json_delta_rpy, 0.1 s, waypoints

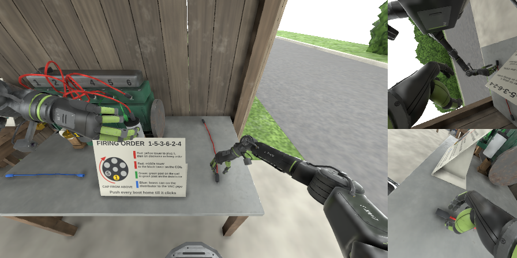R 479 -138 46, -20 7 -98, 17 99 3, 32, tips 15 23 125, 24 70 126, 6 71 126, -10 40 66, -21 39 60. L 384 190 447, 65 -58 -50, 67 74 0, 68, tips 14 -5 124, 24 -88 125, 7 -89 125, -10 -40 66, -21 -39 60. Base. Head 0 41. Camera 107 1 678, 75 0 -66, 0 -100 0

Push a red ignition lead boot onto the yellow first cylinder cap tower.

{"right": {"position": {"x": -7.7, "y": 5.1, "z": -9.0}, "rotation": {"roll": 0.0, "pitch": -0.1, "yaw": -1.0}, "thumb": {"thumb_x": 0.2, "thumb_y": -0.4, "thumb_z": -0.1}, "index": {"index_x": 0.0, "index_y": -0.1, "index_z": 0.0}, "middle": {"middle_x": 0.0, "middle_y": 0.3, "middle_z": 0.0}, "ring": {"ring_x": 0.0, "ring_y": 0.0, "ring_z": -0.2}, "little": {"little_x": 0.7, "little_y": 0.1, "little_z": -0.6}}, "left": {"position": {"x": -0.4, "y": -0.8, "z": 0.2}, "rotation": {"roll": -0.2, "pitch": 0.0, "yaw": 0.3}, "thumb": {"thumb_x": 0.3, "thumb_y": 0.4, "thumb_z": 0.0}, "index": {"index_x": 0.3, "index_y": 0.1, "index_z": 0.0}, "middle": {"middle_x": -0.3, "middle_y": -0.5, "middle_z": -0.6}, "ring": {"ring_x": 0.0, "ring_y": 0.0, "ring_z": -1.0}, "little": {"little_x": 0.0, "little_y": 0.1, "little_z": -0.6}}, "base": {"forward": 0.0, "left": -0.6, "turn_left": 0.0}, "head": {"pan": 0.0, "tilt": 0.3}}
